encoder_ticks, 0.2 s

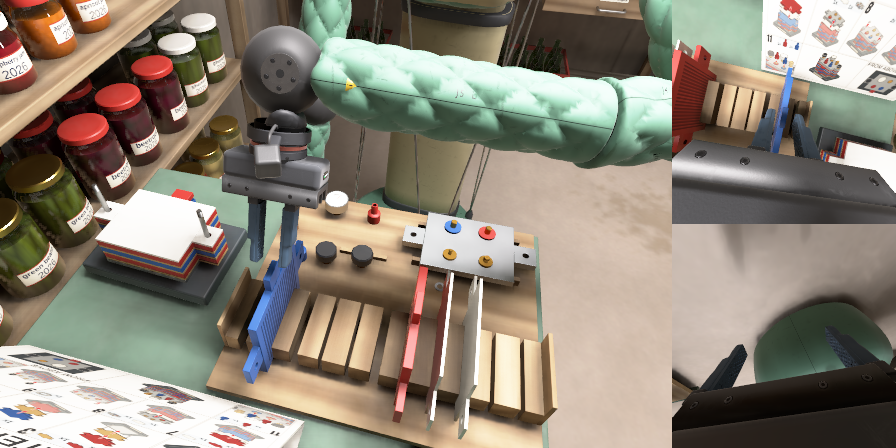R joints 23 -4 126 29 105 48 8, 267 -297 198, -36 34 -87, -87 -46 18, 110. L joints 64 21 -73 98 39 -92 -105, 835 -41 1020, 46 6 -88, 12 -99 0, 25. Torso joints 815. Base. Camera 1115 158 1441, -62 -25 -74, -37 93 -1
2314,2000,3479,2377,3248,2590,2136,110,2774,2291,1212,3165,2490,996,858,25,815,0,0,2048

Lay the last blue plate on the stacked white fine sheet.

2314,2000,3479,2377,3248,2590,2135,110,2766,2290,1207,3160,2482,1006,859,25,815,0,0,2048
